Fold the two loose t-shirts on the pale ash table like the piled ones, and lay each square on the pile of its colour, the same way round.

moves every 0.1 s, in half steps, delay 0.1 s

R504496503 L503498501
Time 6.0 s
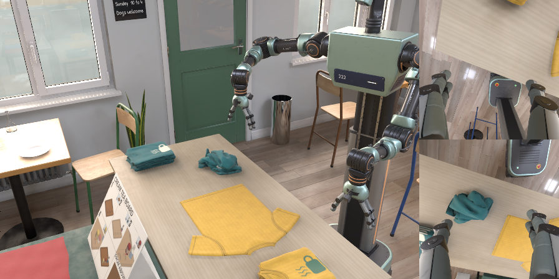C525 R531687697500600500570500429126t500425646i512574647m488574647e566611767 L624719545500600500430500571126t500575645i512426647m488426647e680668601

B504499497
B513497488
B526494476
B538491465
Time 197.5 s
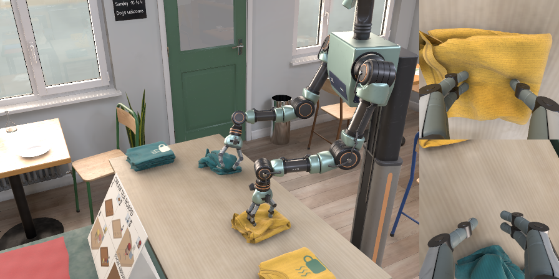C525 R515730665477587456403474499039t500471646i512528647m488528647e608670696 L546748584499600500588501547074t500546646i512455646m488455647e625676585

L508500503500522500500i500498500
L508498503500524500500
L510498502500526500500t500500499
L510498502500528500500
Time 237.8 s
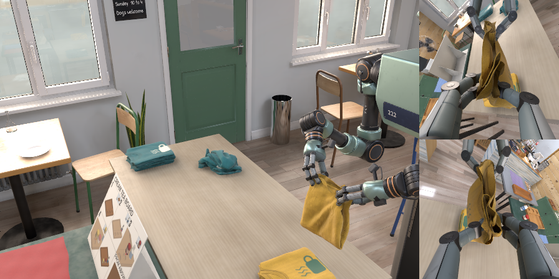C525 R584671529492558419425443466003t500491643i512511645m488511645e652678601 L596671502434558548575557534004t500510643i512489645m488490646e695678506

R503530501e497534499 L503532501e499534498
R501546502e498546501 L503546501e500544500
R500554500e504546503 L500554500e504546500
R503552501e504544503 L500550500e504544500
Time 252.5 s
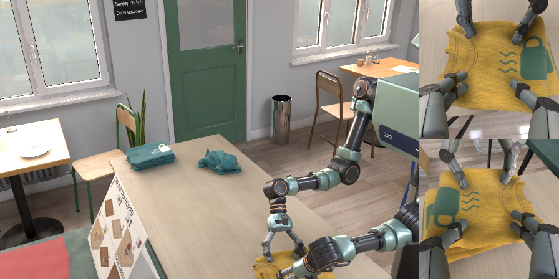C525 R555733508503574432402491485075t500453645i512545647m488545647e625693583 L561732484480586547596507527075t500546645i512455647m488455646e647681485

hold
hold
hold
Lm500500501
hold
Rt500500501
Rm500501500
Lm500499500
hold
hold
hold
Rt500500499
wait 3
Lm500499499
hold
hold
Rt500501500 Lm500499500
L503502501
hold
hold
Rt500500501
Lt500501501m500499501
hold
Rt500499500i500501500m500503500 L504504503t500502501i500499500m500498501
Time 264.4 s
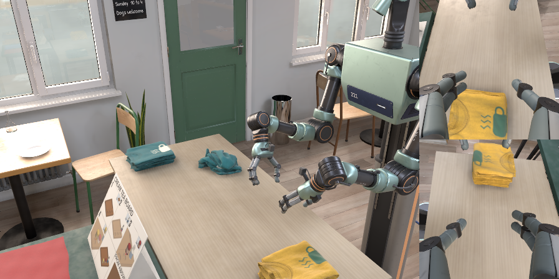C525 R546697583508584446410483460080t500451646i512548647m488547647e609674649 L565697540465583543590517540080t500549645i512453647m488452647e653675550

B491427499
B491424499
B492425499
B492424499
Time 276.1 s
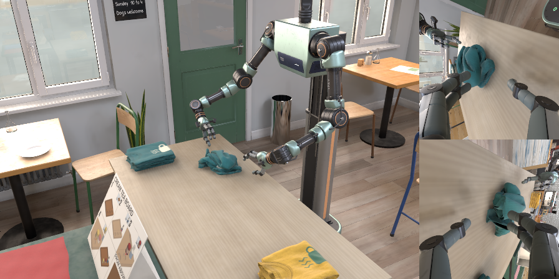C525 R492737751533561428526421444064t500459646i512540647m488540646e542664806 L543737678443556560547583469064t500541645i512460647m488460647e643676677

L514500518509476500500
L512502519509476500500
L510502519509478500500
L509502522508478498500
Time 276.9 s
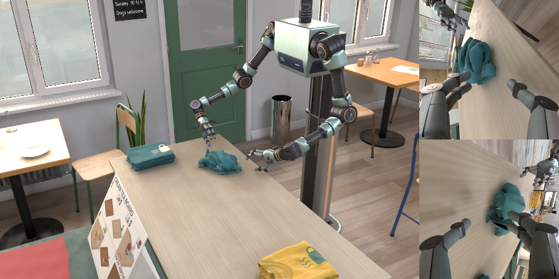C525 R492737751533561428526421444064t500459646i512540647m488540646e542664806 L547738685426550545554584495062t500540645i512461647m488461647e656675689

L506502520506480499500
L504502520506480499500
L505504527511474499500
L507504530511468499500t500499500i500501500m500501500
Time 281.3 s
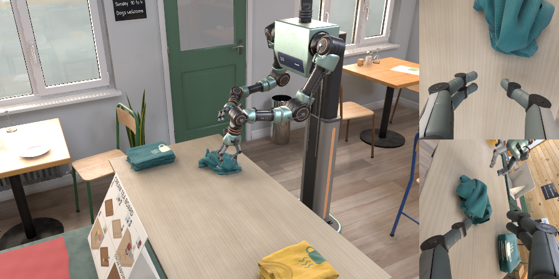C525 R514712750470544415448418476061t500461646i512539646m488538647e601672834 L514723668479598505589517541040t500529646i512472647m488472647e600671693

B501486500
B502470500
R499500507 B503456500
R496502514497500499500 B504445500
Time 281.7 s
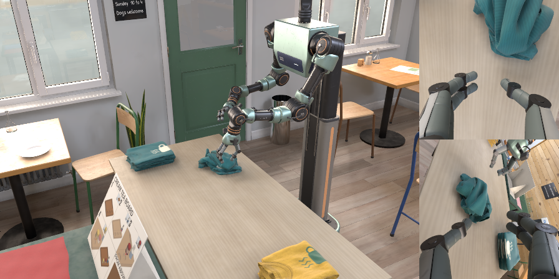C525 R511712755470545416448418475061t500461646i512539646m488538647e597672844 L511723673478597506589517541040t500529646i512472647m488472647e596671702

B504439500
B504439500
B504444500
B503456501
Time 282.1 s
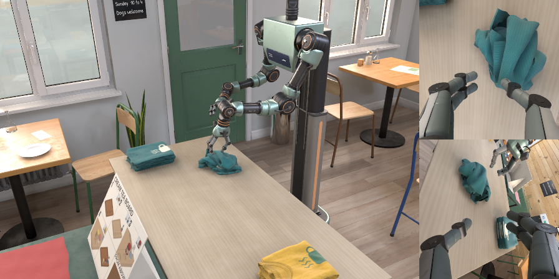C525 R499713780470544415448418476061t500461646i512539646m488538647e585672866 L499723698479598505589517541040t500529646i512472647m488472647e585671724

B502468500
B501483500
hold
hold
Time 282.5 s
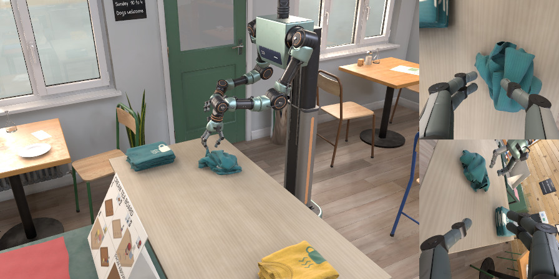C525 R493712790470543415448418476061t500461646i512539646m488538647e581672874 L493723708479598505589517541040t500529646i512472647m488472647e581671732

hold
hold
hold
hold
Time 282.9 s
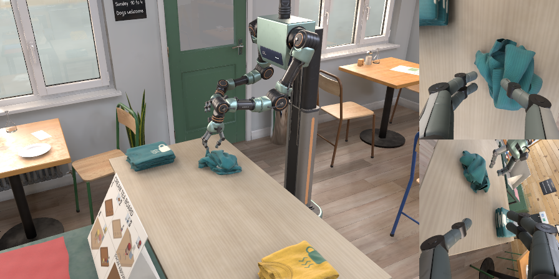C525 R494712789470544415448418476061t500461646i512539646m488538647e582672874 L494723706478597506589517541040t500529646i512472647m488472647e581671732

hold
hold
hold
L507500505504500500500t500505500i500496500m500495500
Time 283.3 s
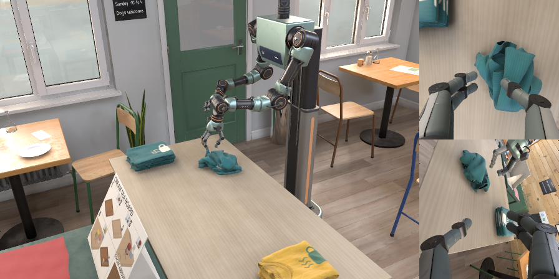C525 R494712789470544415448418476061t500461646i512539646m488538647e581672874 L494723707479598505589517541040t500529646i512472647m488472647e581671732

L510500515509500500500t500513500i500487500m500487500
L514502522512500501500t500519500i500481500m500481500
L515504524513500500500
L518506525513500500500
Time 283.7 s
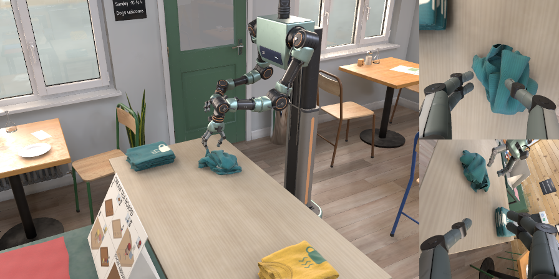C525 R494712789470544415448418476061t500461646i512539646m488538647e581672874 L496724710479597512589515542067t500543646i512458647m488459647e583672732

L518506525516500501500
L517510527518500500500
L516512526518502500500
L515516524518502500500
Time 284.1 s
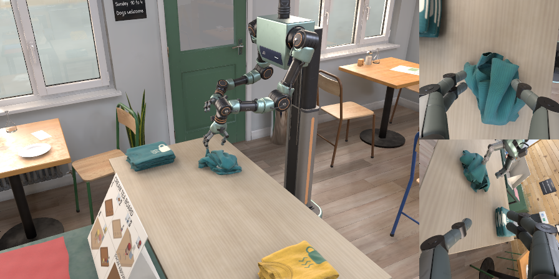C525 R494712789470544415448418476061t500461646i512539646m488538647e581672874 L499726716479595523589509544079t500548646i512453647m488453647e585673732

L516518521516500501500
L512522519512500501500
L511524517
L507524514
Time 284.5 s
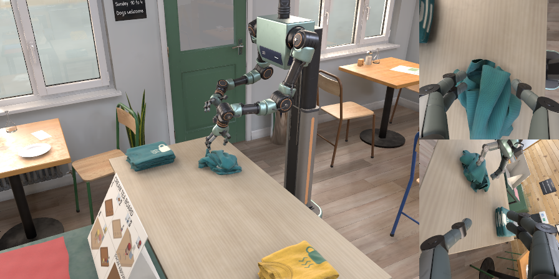C525 R494712789470544415448418476061t500461646i512539646m488538647e581672874 L501730720479592532590505544079t500549646i512453647m488453647e588674731

L507524512
L506522511
L506520508
L504516503
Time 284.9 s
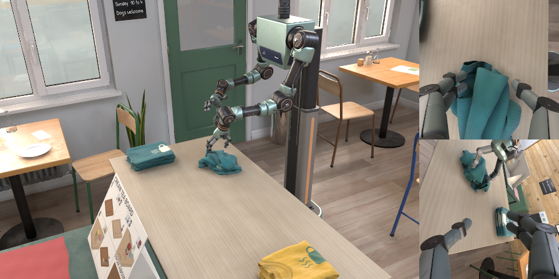C525 R494712789470544415448418476061t500461646i512539646m488538647e581672874 L502735723479592532590505544079t500549646i512453647m488453647e589674733

L503516501
L502518499
L502520499
L502518499
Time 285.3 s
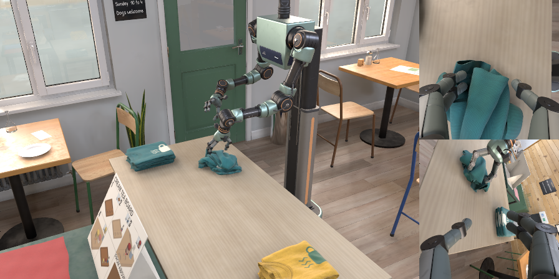C525 R494712789470544415448418476061t500461646i512539646m488538647e581672874 L502739723479592532590505544079t500549646i512453647m488453647e588674732

L503516501
L503510501
hold
hold
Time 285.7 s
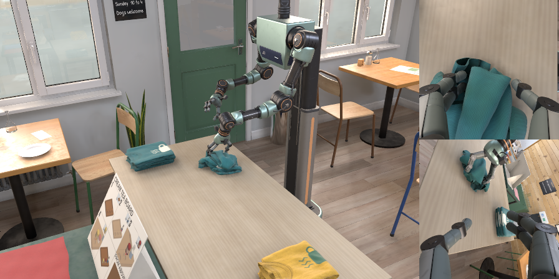C525 R494712789470544415448418476061t500461646i512539646m488538647e581672874 L503742723479592532590505544077t500547646i512453647m488453647e588674732

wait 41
Lt500499500
Lt500495500i500503500m500502500
Lt500498500i500502500
Lt500495500i500504500m500503500
Lt500490499i500507499m500508499
Lt500487499i500510499m500510499
Lt500487498i500510499m500511499
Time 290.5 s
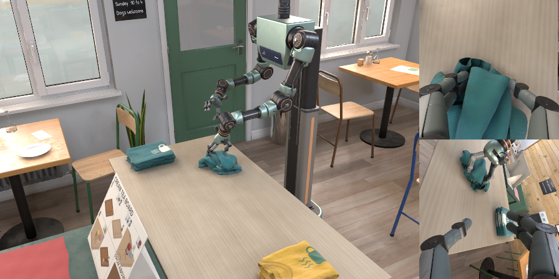C525 R494712789470544415448418476061t500461646i512539646m488538647e581672874 L503742723479592532590505544065t500540645i512458646m488458647e588674732

Lt500491499i500508499m500508499
Lt500496500i500505500m500505500
Lt500501501i500501501m500501501
Lt500508501i500496501m500496501
Lt500510501i500493501m500494501
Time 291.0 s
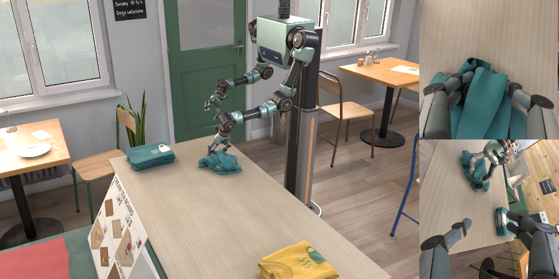C525 R494712789470544415448418476061t500461646i512539646m488538647e581672874 L503742723479592532590505544048t500531645i512467646m488466646e588674732

Lm500495500
hold
Lt500502500
hold
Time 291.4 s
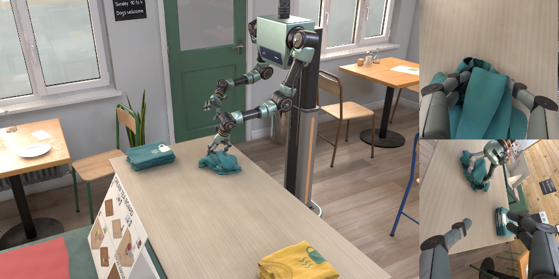C525 R494712789470544415448418476061t500461646i512539646m488538647e581672874 L503742723479592532590505544063t500540645i512460647m488461647e588674732

Lt500499500i500501500m500501500
Lt500493499i500505499m500505499
Lt500487499i500509499m500509499
Lt500484497i500512498m500512498
Lt500486498i500512499m500512499
Lt500492499
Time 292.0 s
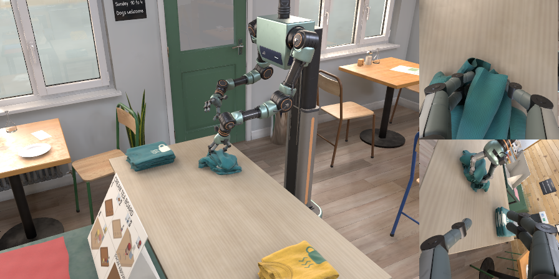C525 R494712789470544415448418476061t500461646i512539646m488538647e581672874 L503742723479592532590505544036t500525643i512472645m488472645e588674732

Lt500498500i500504500
Lt500503501i500500501m500500501
Lt500508502i500495501m500495501
Lt500510502i500493501m500493501
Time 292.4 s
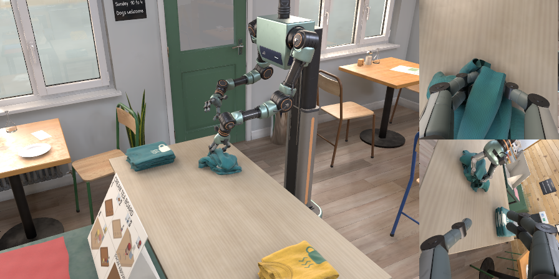C525 R494712789470544415448418476061t500461646i512539646m488538647e581672874 L503742723479592532590505544034t500525644i512474646m488474646e588674732

hold
hold
Lt500499500i500501500m500500501
Lt500493499i500505499m500505499
Lt500487497i500510498m500510498
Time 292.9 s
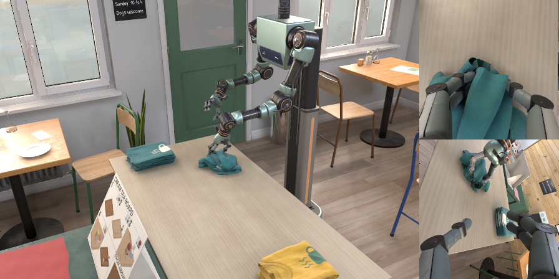C525 R494712789470544415448418476061t500461646i512539646m488538647e581672874 L503742723479592532590505544045t500531645i512469646m488469647e588674732

Lt500483495i500513497m500513497
Lt500485496i500512498m500512498
L500500500t500491498
Lt500497501i500505500m500505500
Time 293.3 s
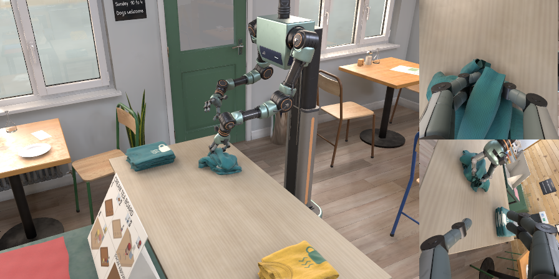C525 R494712789470544415448418476061t500461646i512539646m488538647e581672874 L503742723479592532590505544015t500514641i512482644m488482644e588674732

Lt500501502i500502501m500502501
Lt500503502i500500501m500500501
Lt500502502i500499501m500500501
Lt500502502i500499501m500499501
Lt500498500i500502500m500502500
Lt500494498i500505499m500506499
Lt500487495i500511497m500511497
